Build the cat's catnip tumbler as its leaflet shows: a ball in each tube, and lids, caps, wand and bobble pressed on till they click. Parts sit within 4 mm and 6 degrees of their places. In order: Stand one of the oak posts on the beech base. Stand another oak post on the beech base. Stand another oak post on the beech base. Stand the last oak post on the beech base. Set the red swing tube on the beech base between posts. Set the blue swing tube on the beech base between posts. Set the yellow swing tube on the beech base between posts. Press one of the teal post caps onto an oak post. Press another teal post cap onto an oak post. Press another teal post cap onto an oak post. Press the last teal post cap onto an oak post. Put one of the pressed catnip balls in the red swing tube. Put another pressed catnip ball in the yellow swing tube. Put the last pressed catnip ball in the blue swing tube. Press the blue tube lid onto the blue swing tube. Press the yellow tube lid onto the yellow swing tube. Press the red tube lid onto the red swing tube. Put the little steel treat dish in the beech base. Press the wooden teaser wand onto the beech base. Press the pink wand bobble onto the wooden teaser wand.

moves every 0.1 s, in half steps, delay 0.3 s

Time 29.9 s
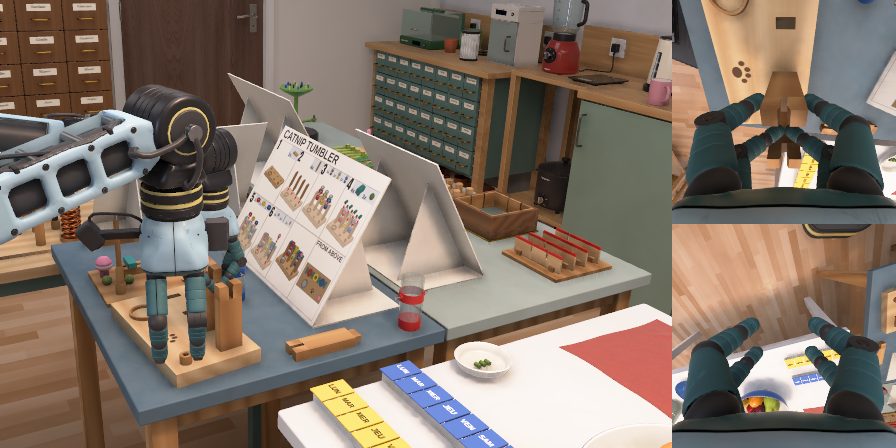C521 R461596420500600500477500597050t519467631i519533631m481533631r481467631e403560374 L452633527500600498581501559038t518527631i519473631m481492627r481510627e389589571

Lt500499500m500489502r500510502
L497484502m500494501
L498454501r500503500
L492426510499496498500r500502500
L484410526500488497500e497458520
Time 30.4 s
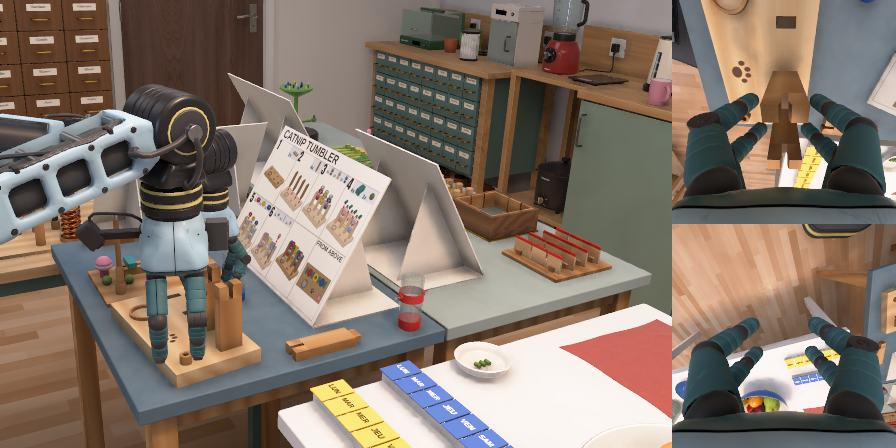C521 R461596420500600500477500597050t519467631i519533631m481533631r481467631e403560374 L452634527500600498581501559052t518534631i519466631m481472630r481528631e389589571

L470418555502480496500t500499500e477454548
L455442585504472495500
L442472609503468493500
L434496622503464493500
L433512628504462492500
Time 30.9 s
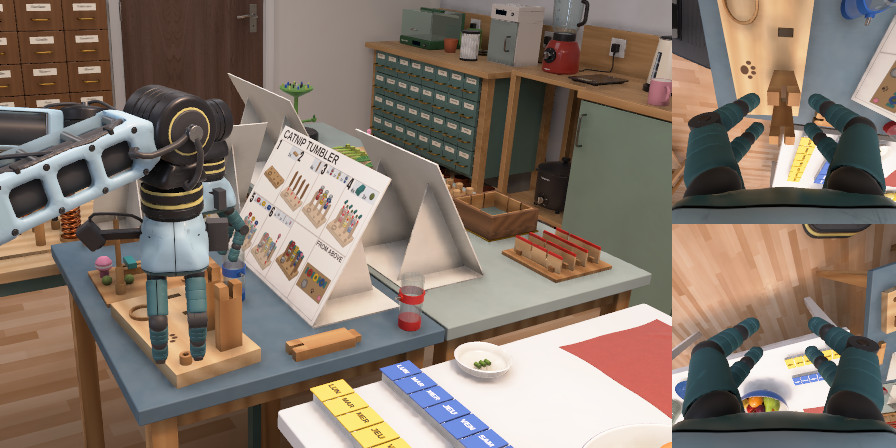C521 R461596420500600500477500597050t519467631i519533631m481533631r481467631e403559374 L451620530502600498577499563050t518533631i519467631m481468631r481532631e388583575

L433524628503458490500
L432530626503456490500
L434534625502454489500
L432538623502454489500
L434540622501452487500
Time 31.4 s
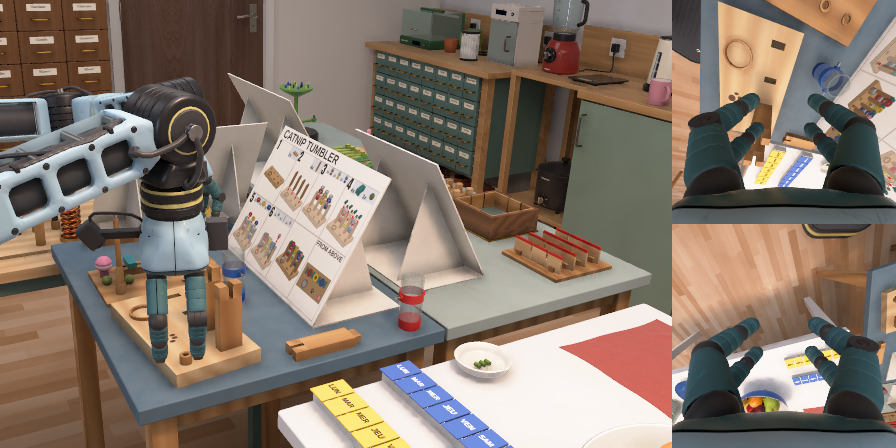C521 R461596420500600500477500597050t519467631i519533631m481533631r481467631e403560374 L439619554509600502559493581049t518532631i519467631m481468631r481532631e371583593

L434540622501452487500
L433542620498452487500
L433542620498452487500
L435542619497454485500
L436542621499454484500
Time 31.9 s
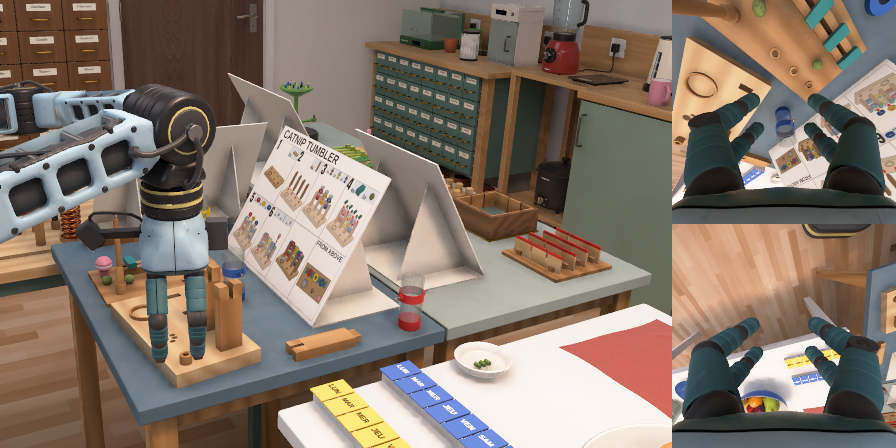C521 R461596420500600500477500597050t519467631i519533631m481533631r481467631e403560374 L426627580517598507528489595049t518532631i519467631m481468631r481532631e346583604

L436542621496454483500
L435540619496456483500
L435540619496458483500
L435538619497460485500
L436538621495464486500
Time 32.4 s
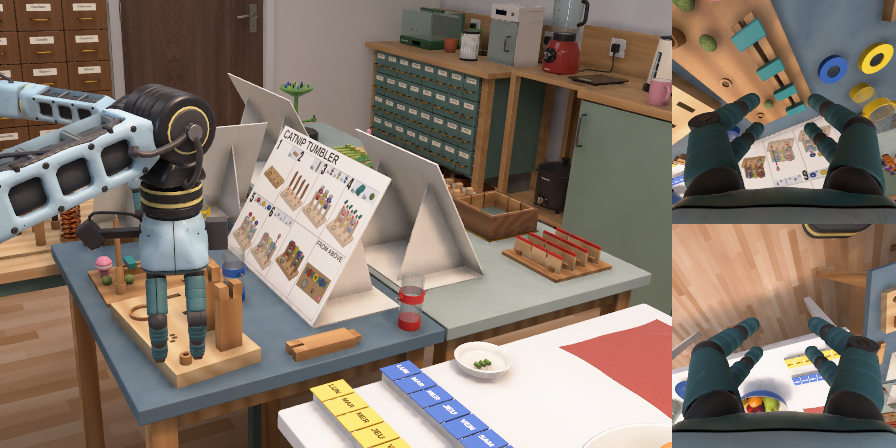C521 R461596420500600500477500597050t519467631i519533631m481533631r481467631e403560374 L414635603523597511497490599049t518532631i519467631m481468631r481532631e324576606

L436534618496466488500e467488491
L441528610496472488500
L449522592498478490500
L460516572500484493500
L475510547499488496500
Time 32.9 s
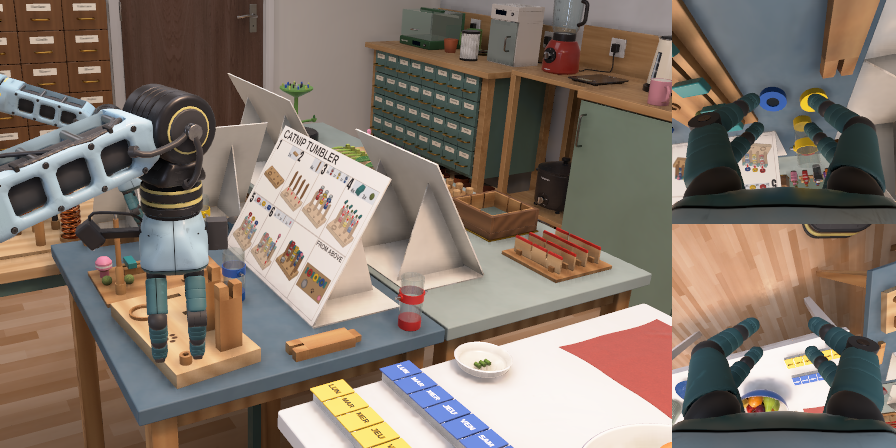C521 R461596420500600500478500597050t519467631i519533631m481533631r481467631e403560374 L400644630530594515466496594049t518532631i519467631m481468631r481532631e312570604

L486504525
hold
L496498501
hold
hold
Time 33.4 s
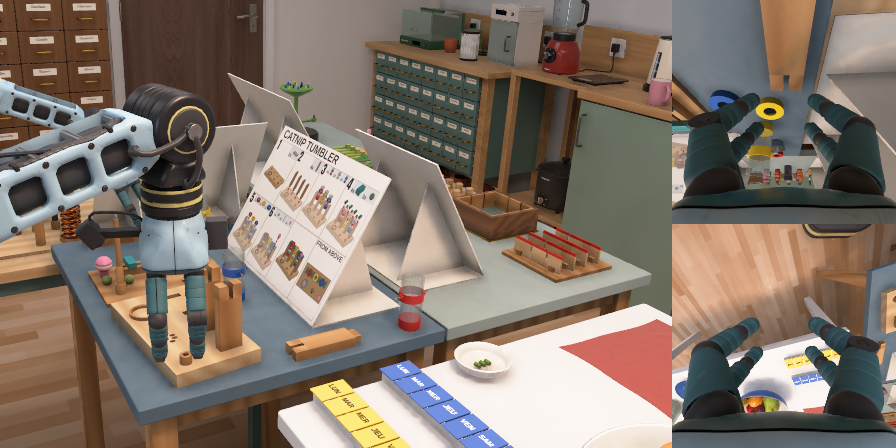C521 R461596421500600500478500597050t519467631i519533631m481533631r481467631e403560374 L393648644533593517455500589049t518532631i519467631m481468631r481532631e310569603

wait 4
L500498497
hold
L499498496
hold
hold
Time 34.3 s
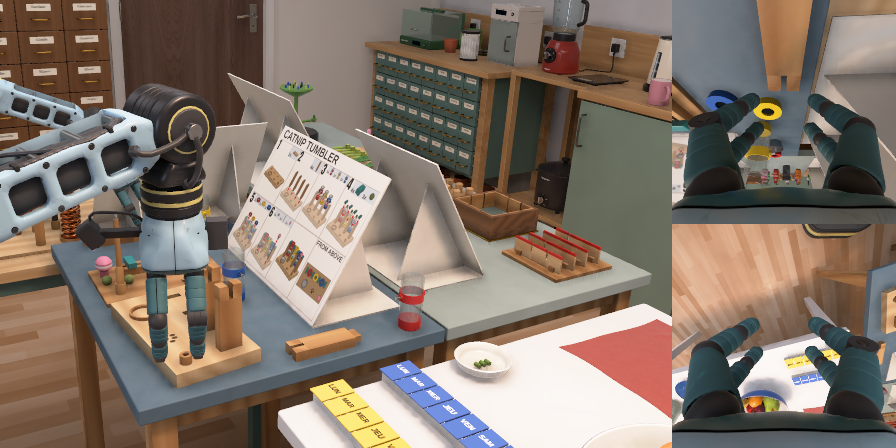C521 R461596421500600500477500597050t519467631i519533631m481533631r481467631e403560374 L393648645533593517454500589049t518532631i519467631m481468631r481532631e310569603

L499498498
hold
L499512498
L497536500
L496552498502500499500
L498554497
L498542497t500495500i500510500m500505500r500495500
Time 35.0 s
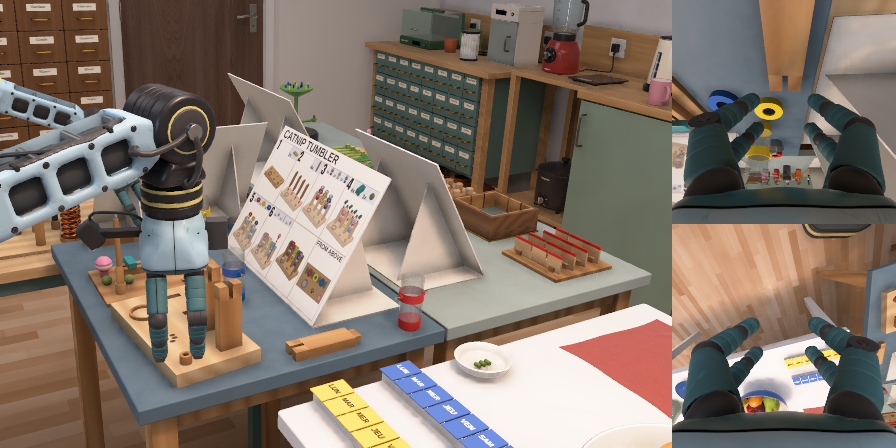C521 R461596421500600500477500597050t519467631i519533631m481533631r481467631e403560374 L393648644533593517454500589049t518532631i519467631m481468631r481532631e310569603

hold
Lt500495500i500505500
Lt500495500i500504500m500505500r500495500
Lt501500500i500500499m500505500r500495500
Lt500501500r500495500
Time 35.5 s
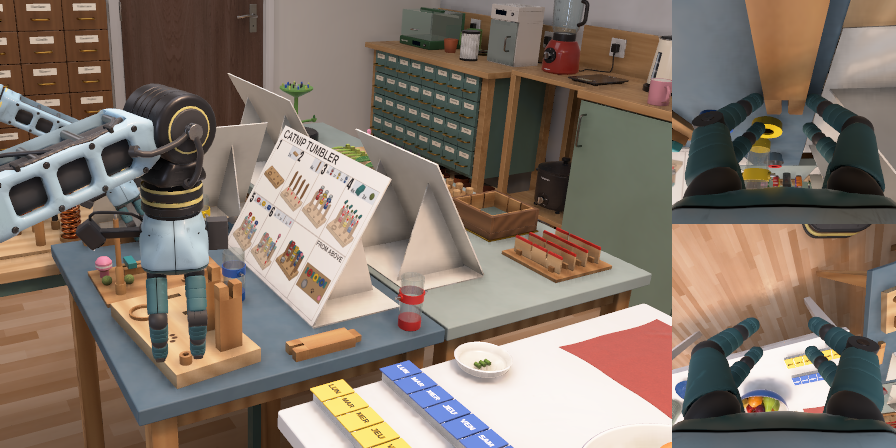C521 R461596421500600500477500597050t519467631i519533631m481533631r481467631e403560374 L392658644534593518454500589040t518529631i519473631m481471631r481529631e313571604

Lt500496499i500506499m500503499r500496499
Lt500493498i500509498m500505498r500495498
hold
Lt500494499i500509498m500504499r500496499
L496482498497500507500
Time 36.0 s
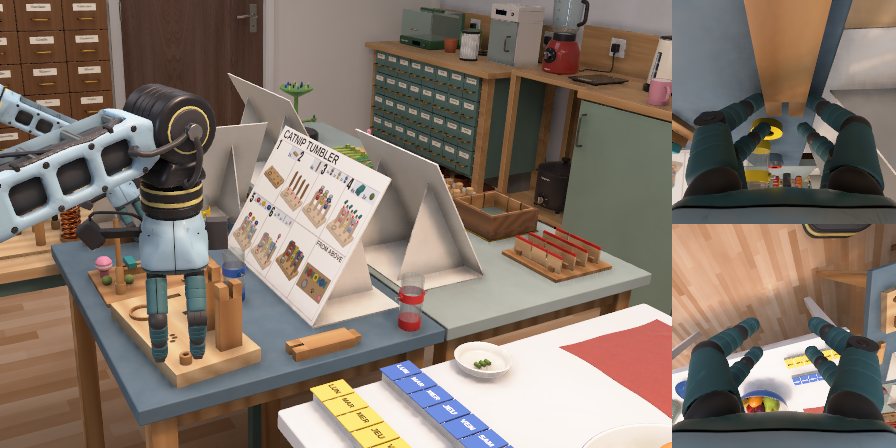C521 R461596421500600500478500597050t519467631i519533631m481533631r481467631e403560374 L392658644534593518454500589038t519528631i519474631m481477631r481523631e313572604

L492452496493500517500
L485418493486500529500
L480392489480500538500
L478378486477500543500
L475374486477500540500
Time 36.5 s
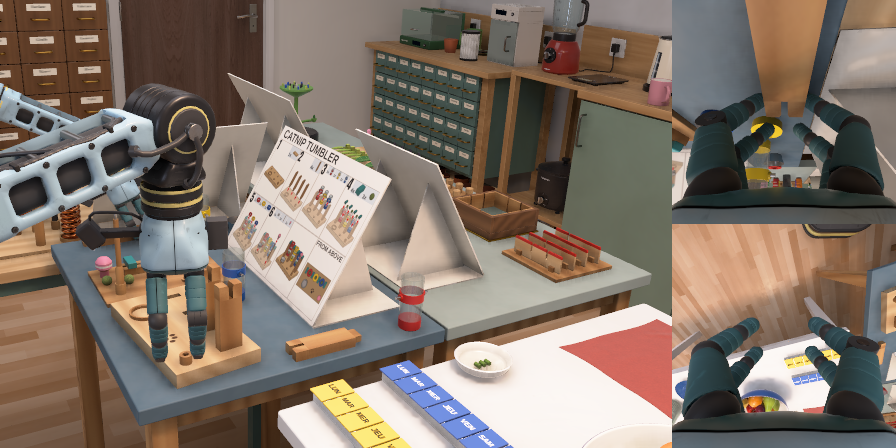C521 R461596421500600500477500597050t519467631i519533631m481533631r481467631e403560374 L392656644530594516454499589036t519526631i519475631m481482629r481519629e313571604

L484384477481504533500
L497400458488512521500
L519420433492522510500
L538436408494532502500
L553450387494540499500
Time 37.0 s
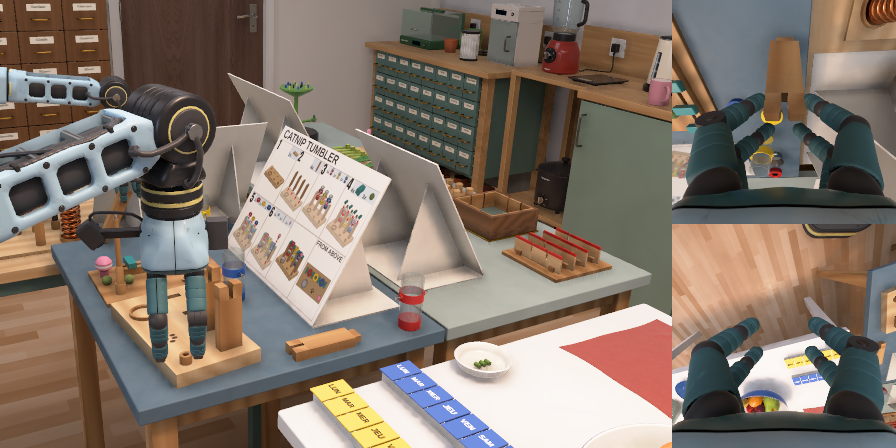C521 R461596421500600500477500597050t519467631i519533631m481533631r481467631e403560374 L387633641505600503455500589036t519526631i519475631m481482629r481518629e316572605

L560460377495546496500
L565468374494550495500
L567474372495552493500
L568478371494556492500
L568482371494558492500e567518505
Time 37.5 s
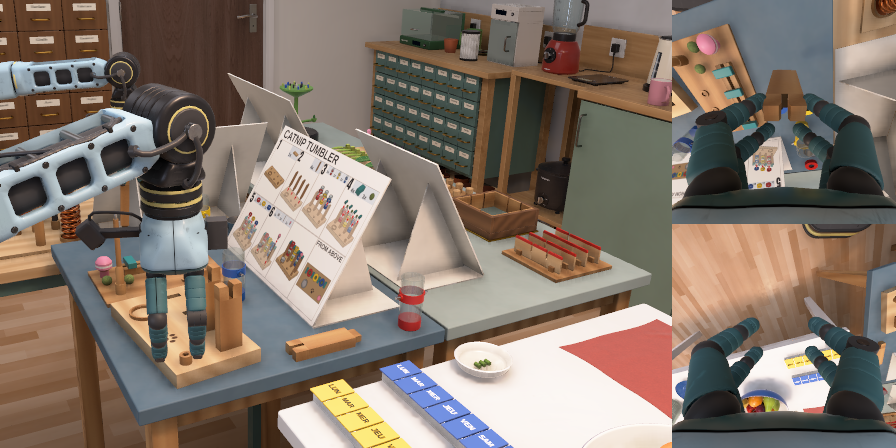C521 R461596421500600500478500597050t519467631i519533631m481533631r481467631e403560374 L395620623502600498475502597035t519526631i519475631m481482629r481518629e320573606

L568484371493558490500
L568488371495558489500
L568490371495558489500
L570494373496558488500
L570496373496558488500t500494499i500508498m500502500r500499500
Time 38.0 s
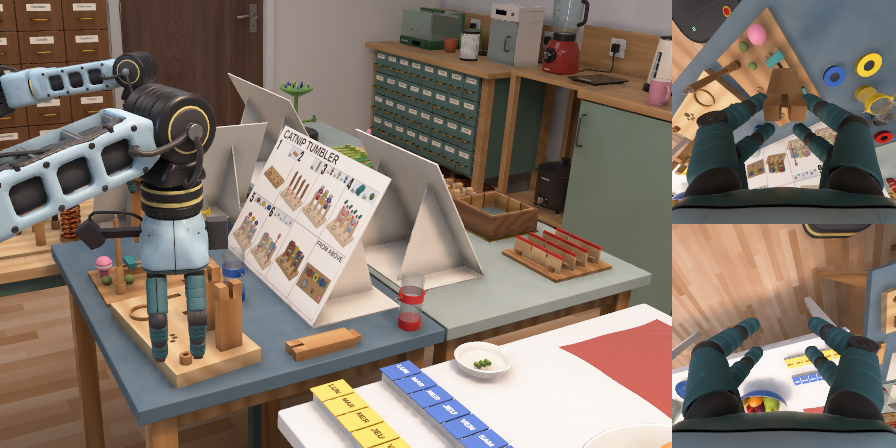C521 R461596421500600500477500597050t519467631i519533631m481533631r481467631e403559374 L410615597505600493515506599033t519525631i519476631m481482629r481518629e332577607

L570500373496556488500
L570506373498552487500
L570510373498550487500e595518458
L566518378499544488500e590514454
L561526389498538490500
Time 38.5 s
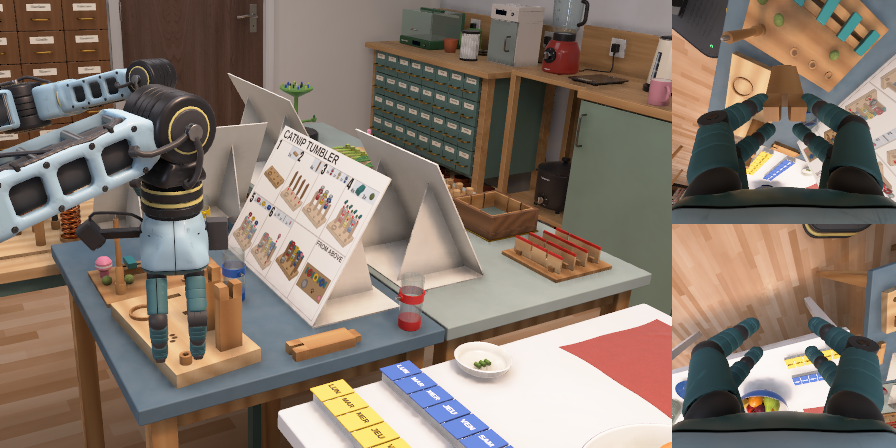C521 R461596420500600500477500597050t519467631i519533631m481533631r481467631e403559374 L425615571509599488554506584031t519524631i519477630m481483629r481518629e351582603

L549532409499530491500
L532536438500522493500
L517530466
L507520485499506496500t500497499m500499500
hold
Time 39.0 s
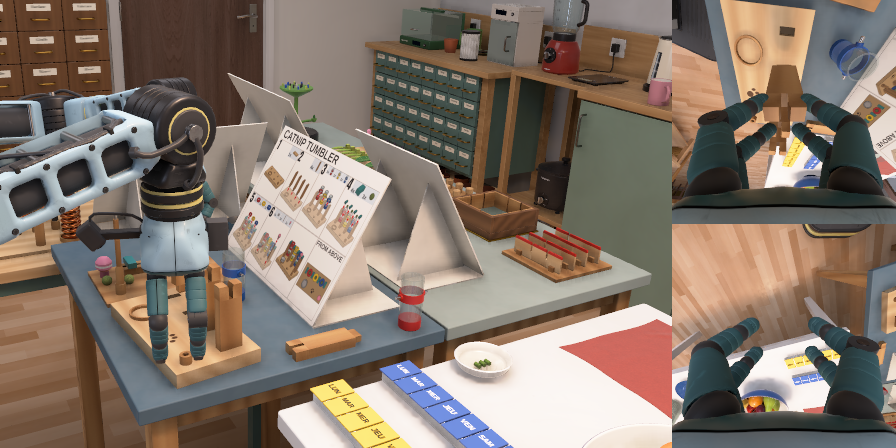C521 R461596420500600500478500597050t519467631i519533631m481533631r481467631e403560374 L439619547511598484577502564029t519523631i519478630m481484629r481517629e369585594

hold
Lt500496499
Lm500501500
hold
Li500508498r500499500
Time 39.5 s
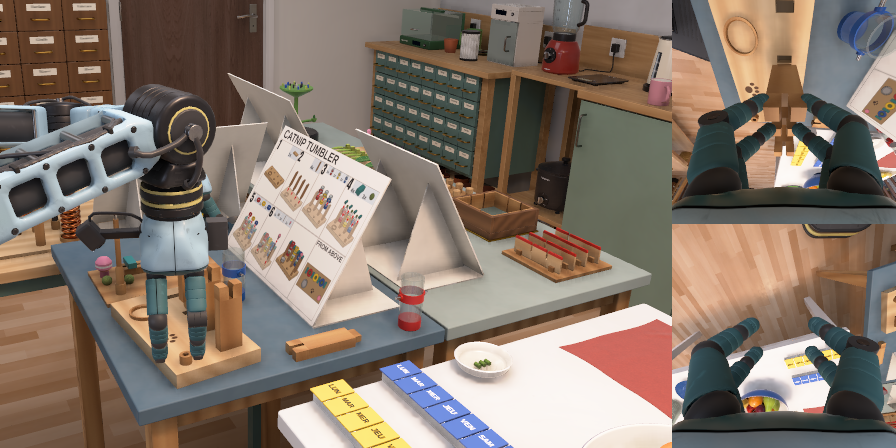C521 R461596420500600500477500597050t519467631i519533631m481533631r481467631e403560374 L441623542512598483581500559030t519524631i519478630m481483629r481517629e372587592

hold
hold
hold
hold
L497498502
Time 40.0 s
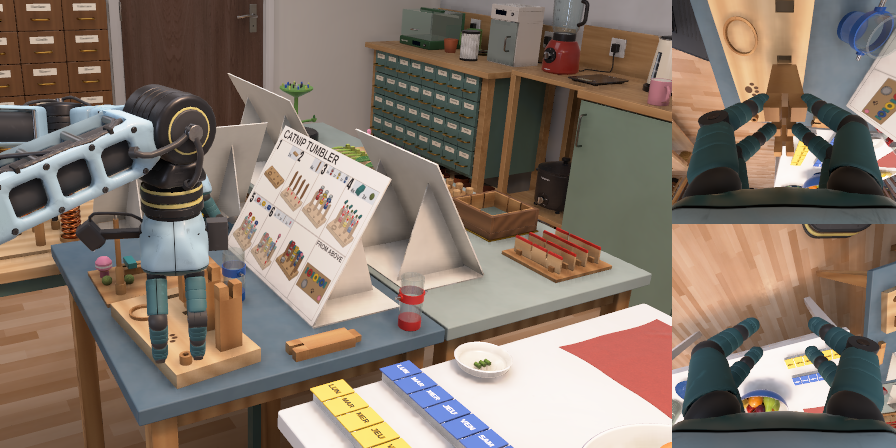C521 R461596420500600500478500597050t519467631i519533631m481533631r481467631e403560374 L441623542513598483581500559029t519524631i519478630m481484629r481517629e372587592

hold
Li500507498m500499500r500501500
hold
hold
L497498500505500504500t500492498i500512496m500505498r500495498
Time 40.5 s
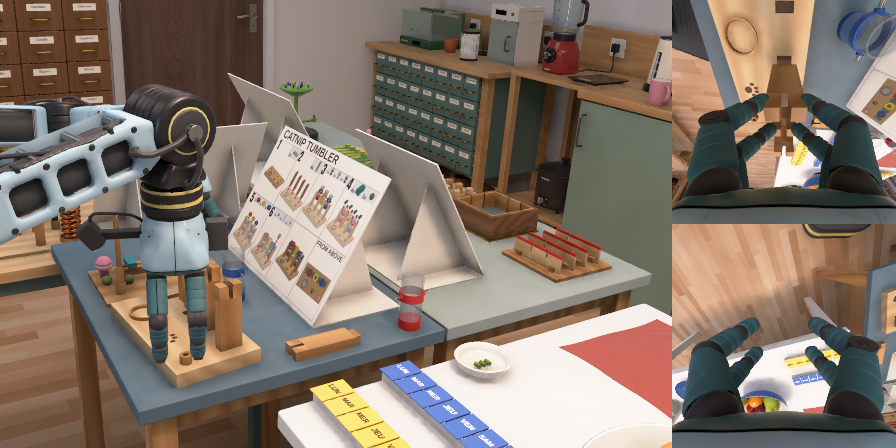C521 R461596420500600500477500597050t519467631i519533631m481533631r481467631e403560374 L441623542513598483581500559029t519524631i519478630m481484629r481516629e371587592

L499498498509500506500t500487496i500520493m500513495r500487495
L498498497513500508500t500485495i500522491m500515494r500485494
L499500496513500508500t500484495i500524491m500513495r500487495
L499504496510500508500
L499508496m500505498r500495498
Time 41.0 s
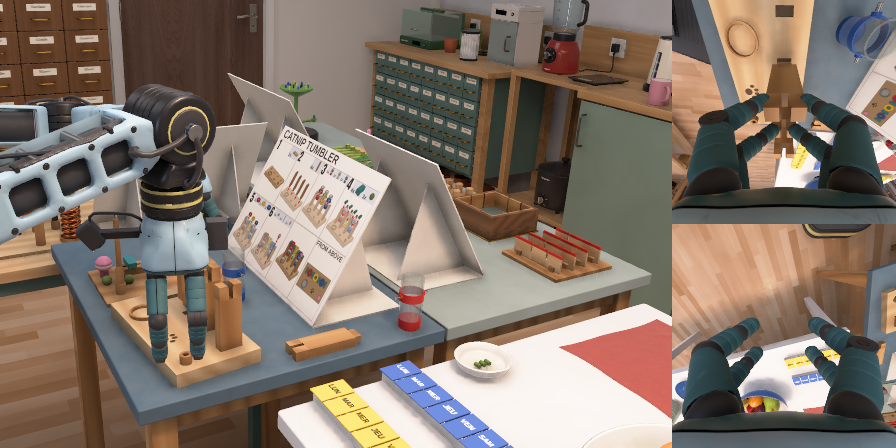C521 R461596420500600500478500597050t519467631i519533631m481533631r481467631e403560374 L441623543510599486581500559028t519523630i519479630m481490627r481510627e372587591

L499512496t500485496
L500512497t500486496i500523492m500504499r500496499
L499508498
Lt500487496i500521492m500502499r500498499
Lt500489497i500519493m500501500r500499500
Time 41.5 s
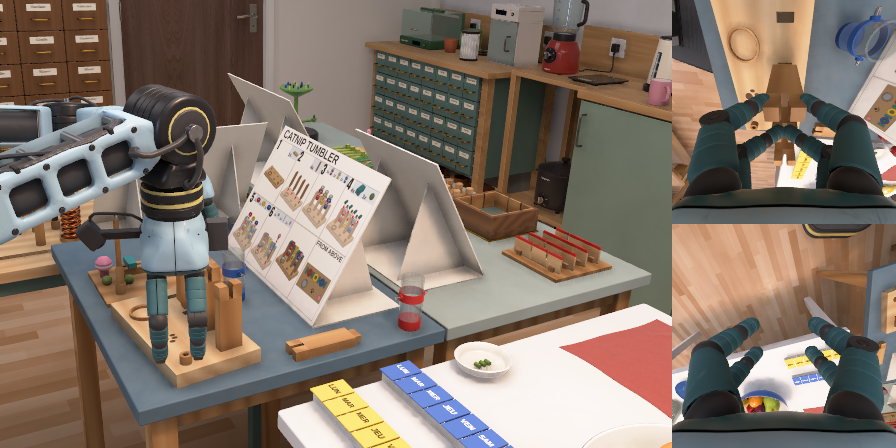C521 R461596420500600500477500597050t519467631i519533631m481533631r481467631e403560374 L441624542506599492581500559027t519522631i519479630m481494626r481506626e376586589

Lt500490497i500517494m500499500r500501500
Lt500491498i500515495m500498501r500502501
Lm500497501r500503501
Lt500492498i500514495
Lt500491498
L498500501
L498502501t500490498i500516495m500501500r500499500
L499504498
L499506498
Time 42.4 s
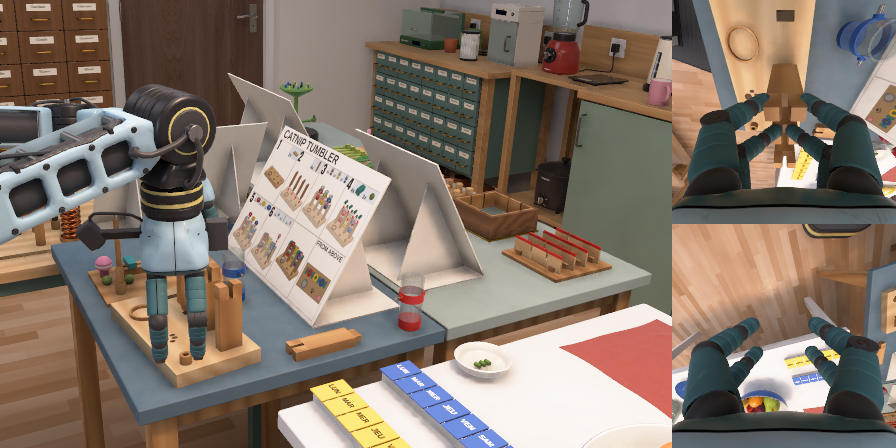C521 R461596420500600500477500597050t519467631i519533631m481533631r481467631e403560374 L441625541507599492581500559028t519523631i519479631m481491627r481510627e376587588

L500506497t500491497i500515495m500499500r500501500
L500508497t500492498i500513496m500497501r500503501
L500510500t500493498i500511496m500495501r500505501
L496514505t500494499i500510497
L495518506t500492498i500512496m500499500r500501500
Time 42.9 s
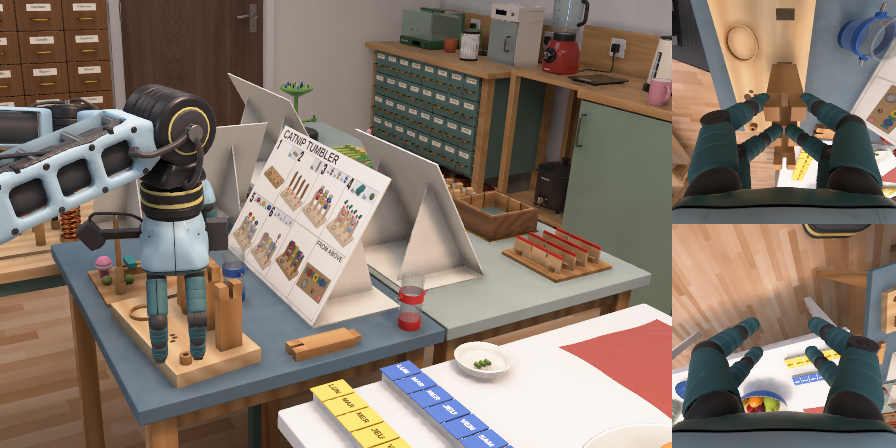C521 R461596420500600500477500597050t519467631i519533631m481533631r481467631e403560374 L442626541506599492581500559028t519523631i519479631m481491627r481509627e376587588

L495520506t500490497i500516495m500504499r500496499
L497518502t500488496i500519493m500507497r500493497
Lt500487496i500520493m500507497r500493497
Lt500488496i500519493m500504498r500496498
Lm500501500r500499500
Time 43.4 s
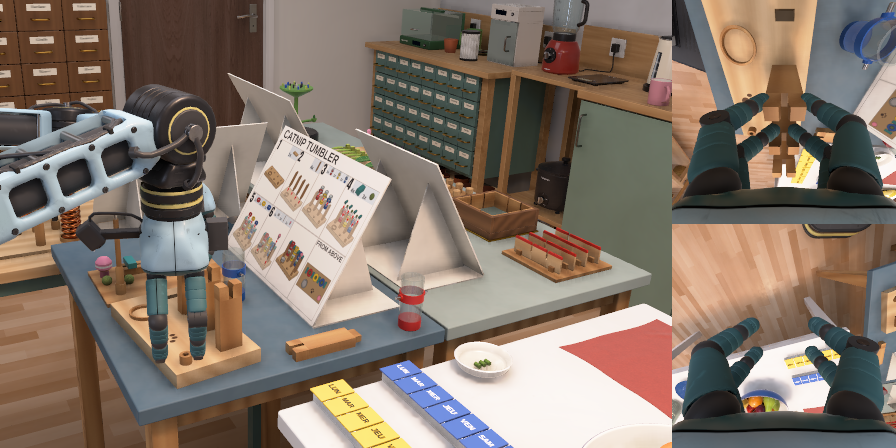C521 R461596420500600500477500597050t519467631i519533631m481533631r481467631e403560374 L442630542507599492581500559029t519523631i519478631m481489628r481511628e375588588

hold
Lt500484496i500523492m500504499r500496499
Lt500487496i500519493
Lt500496499i500507498m500501499r500499499
Lt500501500i500499500m500498500r500502500
Lt500503500i500498500m500496500r500504500
Lt500504500i500497500m500494501r500506501
Lt500509500i500492500m500481504r500518504
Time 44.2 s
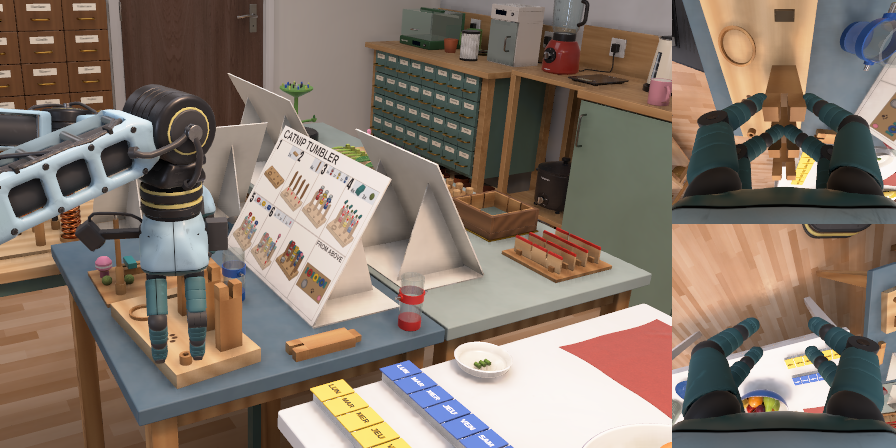C521 R461596420500600500477500597050t519467631i519533631m481533631r481467631e403560374 L442631542506599492581500559033t519525631i519476631m481493626r481507626e375589588

Lt500508500i500491500m500480504r500519504
Lt500503500i500495500m500483504r500517504
Lt500499500i500499500m500489502r500511502
hold
L498496501t500498500r500504500
